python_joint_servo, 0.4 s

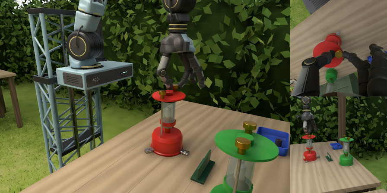R joints -17 15 -23 123 9 44 -69, 564 -30 245, -1 1 -100, 55 83 0, 18, tips 0 -22 175, 30 100 174, 0 20 177, -30 97 175. Torso joints 568. Camera 876 -686 426, -53 79 -31, 83 56 0
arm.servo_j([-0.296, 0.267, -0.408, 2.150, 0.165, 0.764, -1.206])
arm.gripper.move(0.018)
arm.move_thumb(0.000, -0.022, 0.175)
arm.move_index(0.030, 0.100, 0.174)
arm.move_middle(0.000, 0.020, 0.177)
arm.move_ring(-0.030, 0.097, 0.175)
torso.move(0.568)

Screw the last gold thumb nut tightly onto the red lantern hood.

arm.servo_j([-0.425, 0.284, -0.556, 2.151, 0.225, 0.766, -0.556])
arm.gripper.move(0.003)
arm.move_thumb(0.000, 0.006, 0.162)
arm.move_index(0.030, 0.096, 0.176)
arm.move_middle(0.000, -0.020, 0.155)
arm.move_ring(-0.030, 0.095, 0.176)
